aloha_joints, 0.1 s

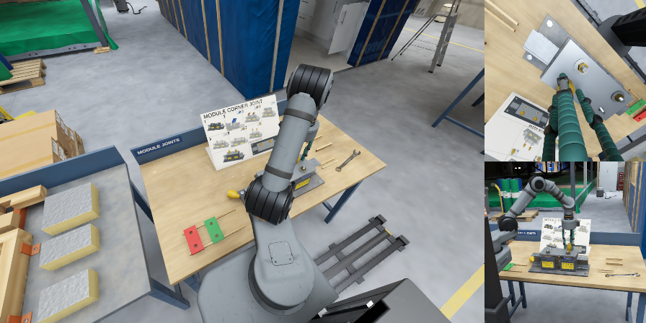R joints 20 35 36 98 -14 54 30, 429 -372 965, 0 0 -100, -99 16 0, 48. Torso joints 806. Base. Camera 8 132 1637, 58 -31 -76, -47 -88 0
[0.352, 0.609, 0.623, 1.712, -0.250, 0.945, 0.520, 0.37, 0.806, 0.000, 0.000, 0.000]

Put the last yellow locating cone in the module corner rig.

[0.351, 0.610, 0.623, 1.711, -0.251, 0.945, 0.526, 0.42, 0.806, 0.000, 0.000, 0.000]
